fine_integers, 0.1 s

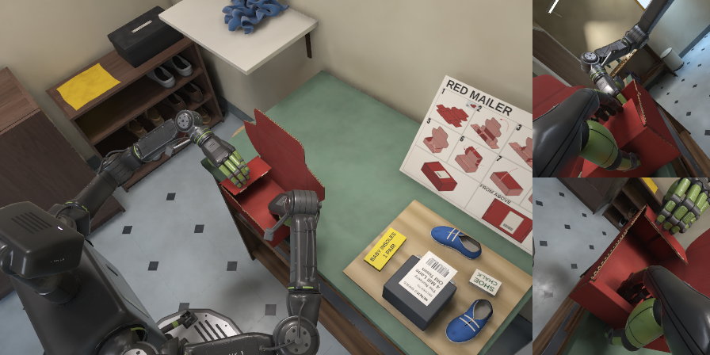R 527 -98 21, 8 -7 -99, 0 100 -7, 52, tips 15 14 124, 21 80 126, 4 81 125, -13 81 121, -27 83 110. L 507 96 80, 10 -52 -85, 12 85 -51, 71, tips 16 -7 126, 21 -91 126, 4 -95 125, -13 -91 122, -27 -89 109. Base. Camera 222 -609 1025, 30 54 -79, 74 -66 -17
52732,-9797,2118,30,30582,-1011,5155,1533,1379,12389,2113,8010,12640,381,8058,12515,-1256,8061,12122,-2730,8267,10951,50664,9614,7987,1316,28983,-8022,7138,1562,-684,12583,2061,-9129,12570,407,-9515,12528,-1260,-9139,12178,-2664,-8907,10912,0,0,0

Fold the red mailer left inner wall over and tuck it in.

52682,-10090,686,19,30600,-1560,5384,1530,1367,12389,2095,8408,12620,385,8064,12517,-1253,8081,12124,-2730,8285,10949,50944,9455,7204,1112,29517,-5546,6157,1563,-1337,12533,2061,-8575,12570,407,-9104,12527,-1260,-8882,12178,-2765,-9061,10911,10,-6,-1
